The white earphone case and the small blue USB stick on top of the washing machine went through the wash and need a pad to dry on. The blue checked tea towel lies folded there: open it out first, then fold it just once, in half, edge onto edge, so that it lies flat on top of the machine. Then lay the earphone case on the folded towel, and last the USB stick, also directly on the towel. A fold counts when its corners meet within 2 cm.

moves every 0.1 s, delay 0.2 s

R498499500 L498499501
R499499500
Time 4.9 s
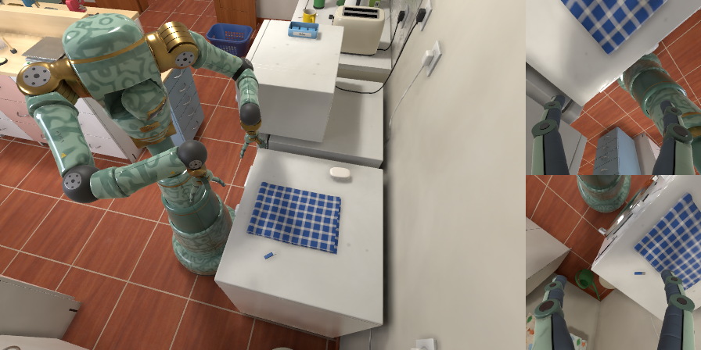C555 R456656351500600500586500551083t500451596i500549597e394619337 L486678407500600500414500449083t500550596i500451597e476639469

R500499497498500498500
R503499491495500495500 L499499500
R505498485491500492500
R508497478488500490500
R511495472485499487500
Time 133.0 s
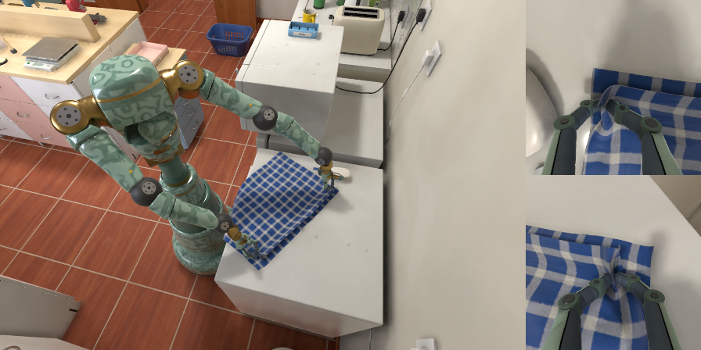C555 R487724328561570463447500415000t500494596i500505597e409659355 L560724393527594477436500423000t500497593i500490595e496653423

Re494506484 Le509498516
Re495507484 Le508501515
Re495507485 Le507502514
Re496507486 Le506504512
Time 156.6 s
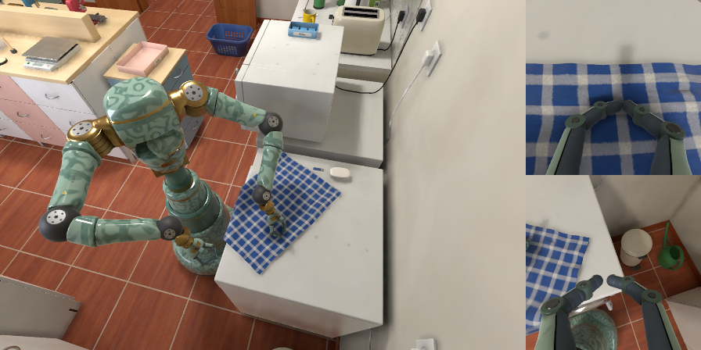C555 R456693313556577469451500413000t500488592i500496591e371641323 L511725347542574447421500438002t500514593i500501593e501662425

Rt500513493i500484485 Lt500470474i500531452
Rt500506498i500492494 Lt500477482i500526467
Rt500498501i500501501 Lt500483489i500521479
Rt500493502i500508505 Lt500490495i500514489
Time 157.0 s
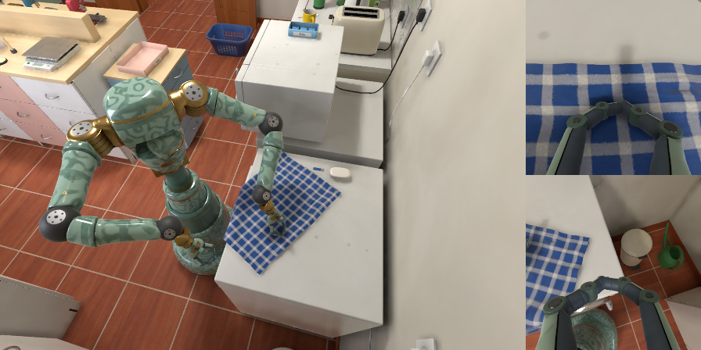C555 R456693313556577469451500413000t500490591i500495589e371641323 L511725347542574447421500438000t500509591i500505590e501662425

Rt500494502 Lt500497499i500505497
Rt500501500i500500501 Lt500505502i500495504
Rt500519491i500478481 Lt500506502i500493504
Rt500530477i500469457
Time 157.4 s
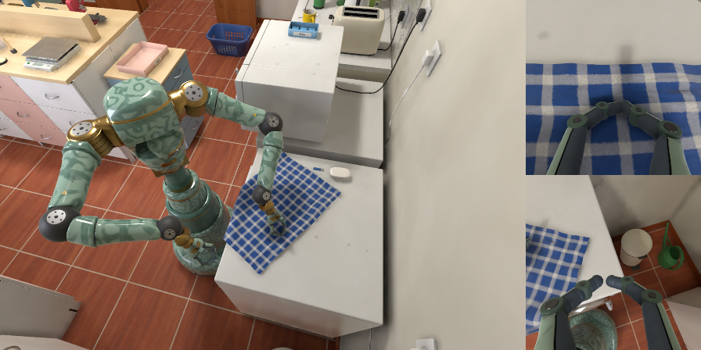C555 R456693313556577469451500413005t500484594i500500593e371641323 L511725347542574447421500438000t500510592i500504591e501662425

Rt500526478i500473459 Lt500490495i500512491
Rt500520485i500477473 Lt500475484i500528469
Rt500513492i500483484 Lt500470473i500530452
Rt500506497i500491493 Lt500476481i500526467
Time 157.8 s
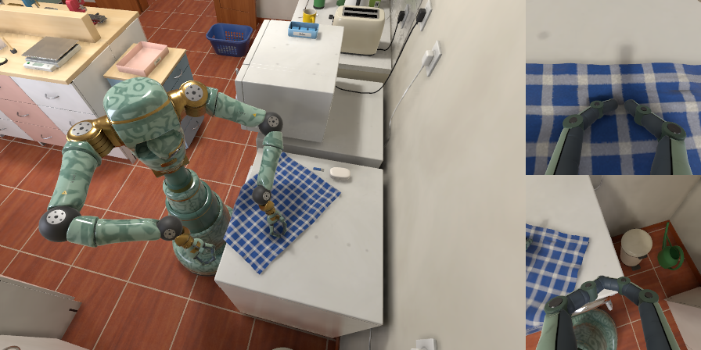C555 R456693313556577469451500413000t500491591i500495590e371641323 L511725347542574447421500438002t500513593i500501593e501662425

Rt500498501i500501501 Lt500483488i500521478
Rt500494503i500508505 Lt500490495i500514489
Rt500494502 Lt500497499i500505497
Rt500501500i500500501 Lt500505502i500495504
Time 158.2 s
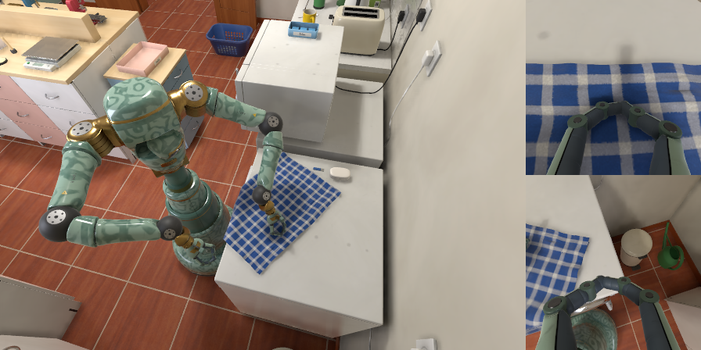C555 R456693313556577469451500413000t500489592i500495590e371641323 L511725347542574447421500438000t500509591i500505590e501662425

Rt500519490i500478480 Lt500506502i500493504
Rt500530477i500469457
Rt500526477i500473458 Lt500490495i500512491
Rt500520485i500477473 Lt500475484i500528469
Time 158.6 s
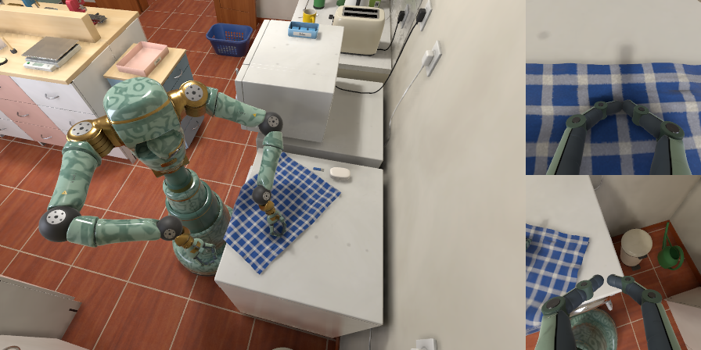C555 R456693313556577469451500413000t500489593i500496592e371641323 L511725347542574447421500438001t500514594i500502593e501662425

Rt500513492i500483484 Lt500469473i500530452
Rt500506497i500491493 Lt500475479i500526463
Rt500498501i500500501 Lt500481486i500522475
Rt500494503i500507505 Lt500488493i500516486
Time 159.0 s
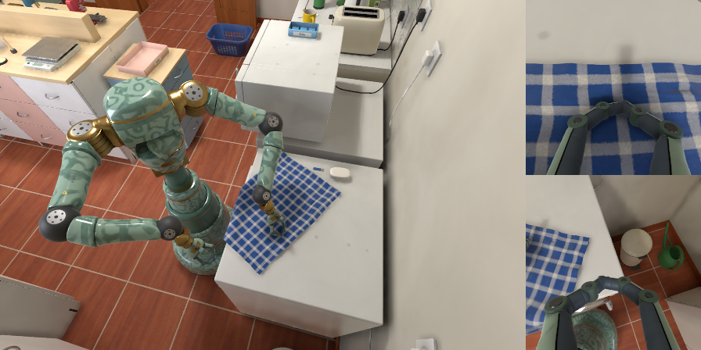C555 R456693313556577469451500413000t500490592i500495590e371641323 L511725347542574447421500438000t500509592i500505590e501662425

Rt500494502i500507504 Lt500495498i500508495
Rt500503499i500497498 Lt500503501i500498502
Rt500520487i500477476 Lt500506502i500493504
Rt500530474i500470454 Li500493504
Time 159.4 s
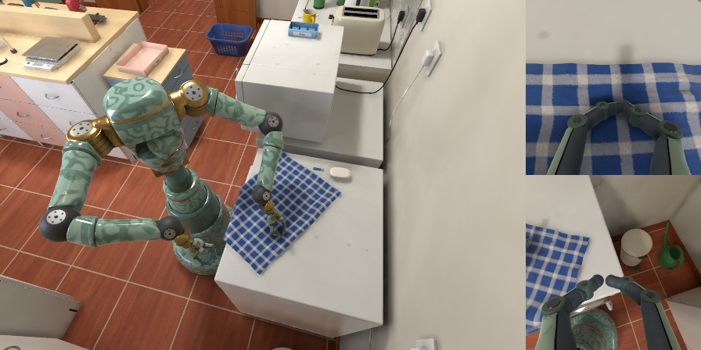C555 R456693313556577469451500413004t500485594i500499594e371641323 L511725347542574447421500438000t500510592i500505590e501662425

Rt500525479i500475463 Lt500495498i500504497
Rt500518487i500479476 Lt500479487i500524476
Rt500511494i500485487 Lt500470475i500531454
Rt500504498i500493495 Lt500475478i500527461
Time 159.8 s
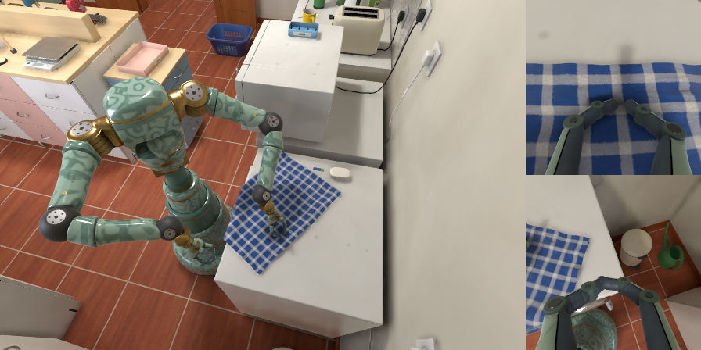C555 R456693313556577469451500413000t500491591i500495589e371641323 L511725347542574447421500438003t500514594i500500593e501662425

Rt500496502i500503503 Lt500480486i500522475
Rt500493502i500508505 Lt500487492i500516485
Rt500494502 Lt500494497i500508494
Rt500503500i500498499 Lt500502501i500499502
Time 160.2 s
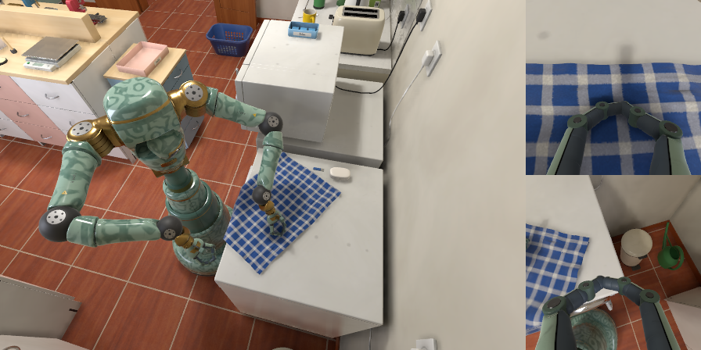C555 R456693313556577469451500413000t500488592i500495590e371641323 L511725347542574447421500438000t500509591i500505590e501662425

Rt500520489i500477478 Lt500506503i500493505
Rt500531476i500469455 Lt500506502
Rt500526478i500474461 Lt500497500i500503499
Rt500519486i500478475 Lt500480489i500523478
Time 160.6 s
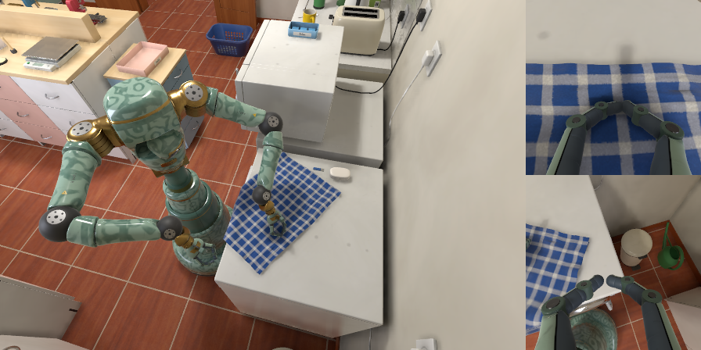C555 R456693313556577469451500413000t500489592i500496591e371641323 L511725347542574447421500438000t500513593i500503592e501662425

Rt500512492i500484485 Lt500470475i500531454
Rt500505498i500492495 Lt500474477i500527460
Rt500497502i500502502 Lt500480485i500523474
Rt500494503i500508505 Lt500487492i500517485
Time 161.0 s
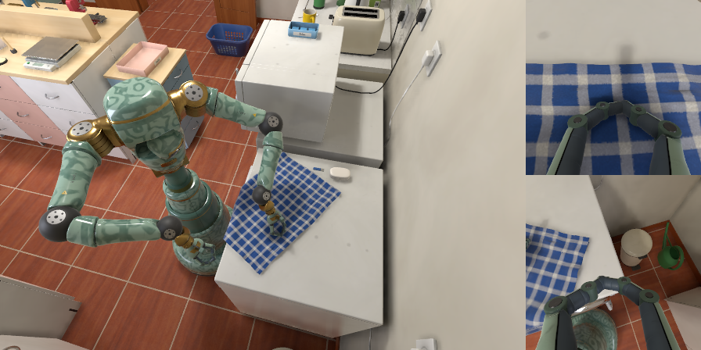C555 R456693313556577469451500413000t500490591i500495590e371641323 L511725347542574447421500438000t500510592i500505590e501662425

Lt500494497i500509494
Rt500503499i500498499 Lt500502501i500499501
Rt500520488i500477478 Lt500506502i500493504
Rt500530475i500469455 Li500493504
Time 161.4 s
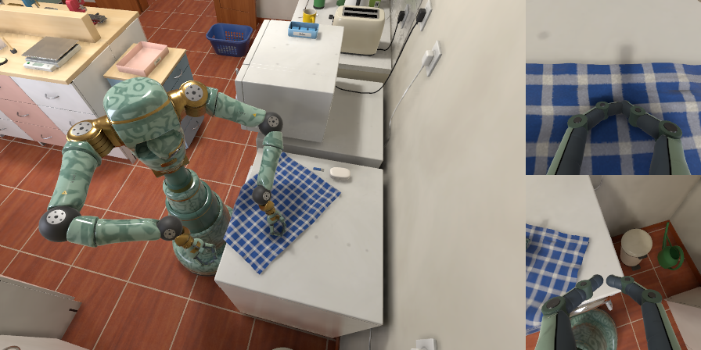C555 R456693313556577469451500413005t500485594i500500593e371641323 L511725347542574447421500438000t500510592i500505590e501662425

Rt500525478i500473461 Lt500498499i500501499
Rt500519486i500478474 Lt500481489i500522479
Rt500512493i500484485 Lt500471476i500530456
Rt500505498i500492494 Lt500474477i500527459
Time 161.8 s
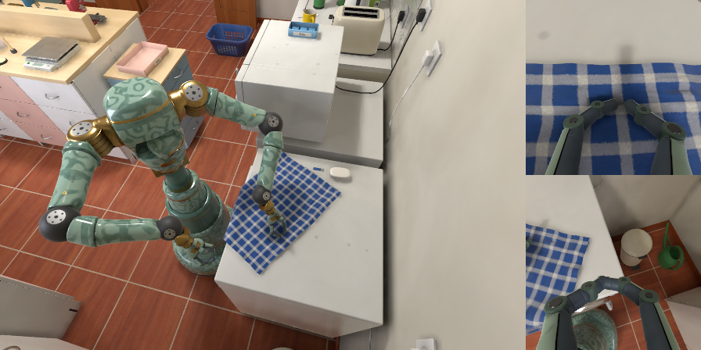C555 R456693313556577469451500413000t500491591i500495590e371641323 L511725347542574447421500438004t500515594i500500594e501662425

Rt500497502i500501502 Lt500480485i500523473
Rt500493503i500507505 Lt500487492i500517484
Lt500494497i500509493
Rt500501499i500500501 Lt500501501i500500501
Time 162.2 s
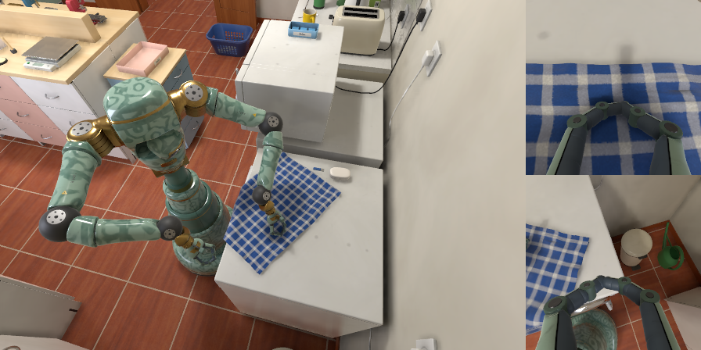C555 R456693313556577469451500413000t500489593i500496590e371641323 L511725347542574447421500438000t500509591i500505589e501662425

Rt500519489i500478480 Lt500507503i500492506
Rt500530477i500469457 Li500492505
Rt500527477i500473457 Lt500501500i500498501
Rt500521485i500477472 Lt500482490i500521480
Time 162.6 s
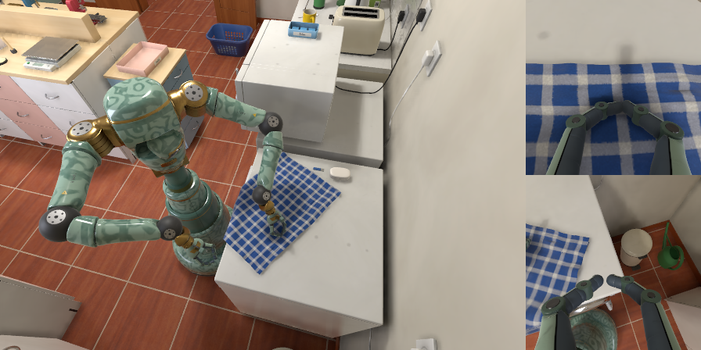C555 R456693313556577469451500413000t500489592i500496592e371641323 L511725347542574447421500438000t500513593i500503591e501662425

Rt500514492i500483484 Lt500471476i500531456
Rt500506497i500491493 Lt500474476i500527458
Rt500499501i500501501 Lt500480485i500522473
Rt500494502i500507504 Lt500487492i500517484
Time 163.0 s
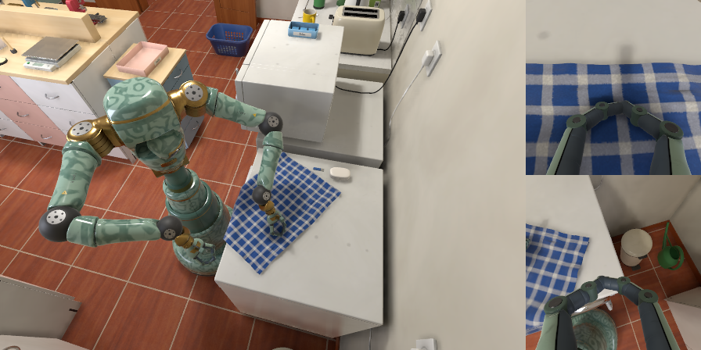C555 R456693313556577469451500413000t500490592i500495590e371641323 L511725347542574447421500438000t500510591i500505589e501662425

Rt500494502i500507504 Lt500494497i500509493
Rt500498501i500503502 Lt500501501i500500501
Rt500516491i500481483 Lt500507503i500492506
Rt500529478i500470459
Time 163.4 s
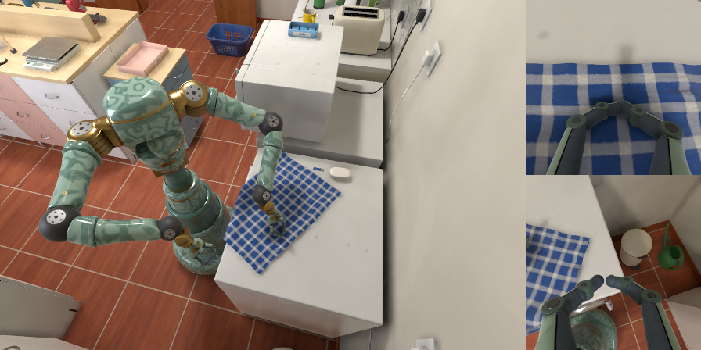C555 R456693313556577469451500413004t500485594i500500593e371641323 L511725347542574447421500438000t500510591i500505589e501662425

Rt500527476i500472457 Lt500503501i500496503
Rt500520485i500477473 Lt500484491i500520482
Rt500514492i500483484 Lt500471478i500531458
Rt500506497i500490493 Lt500472475i500528454
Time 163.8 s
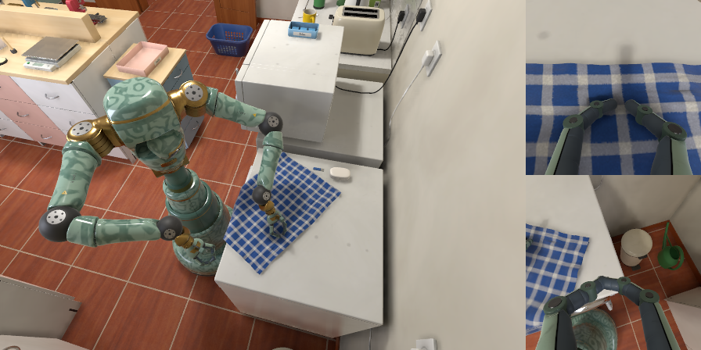C555 R456693313556577469451500413000t500491591i500495589e371641323 L511725347542574447421500438007t500516594i500498595e501662425

Rt500499501i500500501 Lt500478482i500524468
Rt500493503i500508505 Lt500484489i500519479
Lt500491495i500513489
Rt500498501i500504503 Lt500498499i500504497
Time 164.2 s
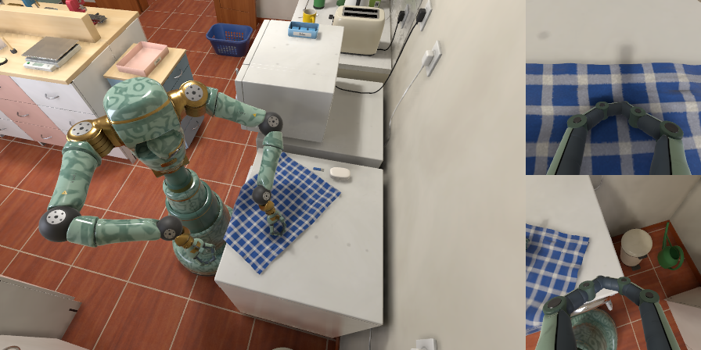C555 R456693313556577469451500413000t500489592i500495590e371641323 L511725347542574447421500438000t500509591i500505589e501662425

Rt500517491i500481483 Lt500505502i500494504
Rt500529478i500469459 Lt500507503i500492505
Rt500528475i500472455 Lt500505502
Rt500522481i500476467 Lt500492497i500510494
